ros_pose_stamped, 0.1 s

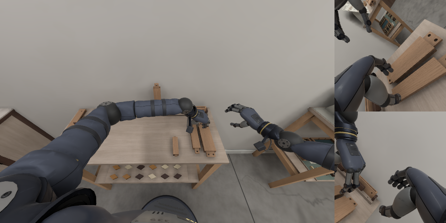R 561 -226 171, 51 39 -76, 60 47 65, 57, tips 15 11 125, 21 83 126, 4 83 125, -12 84 122, -28 86 109. L 545 -77 78, 24 6 -97, -21 98 1, 56, tips 15 -11 125, 24 -82 126, 6 -82 126, -10 -40 66, -21 -39 59. Base. Head 12 47. Camera 128 16 617, 67 14 -73, 21 -98 0
right_pose: {position: {x: 0.5613, y: -0.2258, z: 0.1709}, orientation: {x: 0.415, y: 0.842, z: 0.309, w: 0.153}}
right_gripper: {position: 0.0572}
right_thumb: {thumb_x: 0.0154, thumb_y: 0.0107, thumb_z: 0.1247}
right_index: {index_x: 0.0207, index_y: 0.0830, index_z: 0.1257}
right_middle: {middle_x: 0.0040, middle_y: 0.0828, middle_z: 0.1252}
right_ring: {ring_x: -0.0123, ring_y: 0.0836, ring_z: 0.1220}
right_little: {little_x: -0.0278, little_y: 0.0858, little_z: 0.1094}
left_pose: {position: {x: 0.5450, y: -0.0767, z: 0.0780}, orientation: {x: -0.104, y: 0.987, z: 0.020, w: 0.122}}
left_gripper: {position: 0.0558}
left_thumb: {thumb_x: 0.0154, thumb_y: -0.0114, thumb_z: 0.1247}
left_index: {index_x: 0.0237, index_y: -0.0820, index_z: 0.1256}
left_middle: {middle_x: 0.0060, middle_y: -0.0824, middle_z: 0.1257}
left_ring: {ring_x: -0.0101, ring_y: -0.0402, ring_z: 0.0659}
left_little: {little_x: -0.0213, little_y: -0.0394, little_z: 0.0592}
base: {forward: 0.0000, left: 0.0000, turn_left: 0.000}
head: {pan: 0.209, tilt: 0.821}

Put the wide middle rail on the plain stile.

right_pose: {position: {x: 0.5612, y: -0.2256, z: 0.1710}, orientation: {x: 0.414, y: 0.842, z: 0.309, w: 0.153}}
right_gripper: {position: 0.0576}
right_thumb: {thumb_x: 0.0154, thumb_y: 0.0108, thumb_z: 0.1247}
right_index: {index_x: 0.0207, index_y: 0.0832, index_z: 0.1257}
right_middle: {middle_x: 0.0040, middle_y: 0.0837, middle_z: 0.1252}
right_ring: {ring_x: -0.0122, ring_y: 0.0838, ring_z: 0.1220}
right_little: {little_x: -0.0279, little_y: 0.0858, little_z: 0.1094}
left_pose: {position: {x: 0.5312, y: -0.1198, z: 0.0663}, orientation: {x: -0.105, y: 0.994, z: 0.004, w: 0.014}}
left_gripper: {position: 0.0561}
left_thumb: {thumb_x: 0.0152, thumb_y: -0.0108, thumb_z: 0.1247}
left_index: {index_x: 0.0237, index_y: -0.0822, index_z: 0.1257}
left_middle: {middle_x: 0.0060, middle_y: -0.0825, middle_z: 0.1256}
left_ring: {ring_x: -0.0100, ring_y: -0.0402, ring_z: 0.0653}
left_little: {little_x: -0.0208, little_y: -0.0394, little_z: 0.0590}
head: {pan: 0.211, tilt: 0.820}
